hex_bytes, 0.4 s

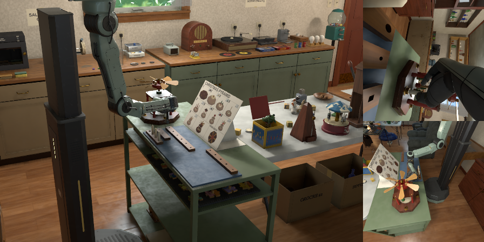R -105 875 2286, 27 55 79, -92 -10 38, 12, tips 20 34 149, 21 78 150, 8 53 89, -13 48 79. Base. Camera 1772, 0 38 92, 100 -1 0

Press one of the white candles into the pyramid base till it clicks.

7B780689E7C27C1855E4E800800800800800800800800800800800800800800800
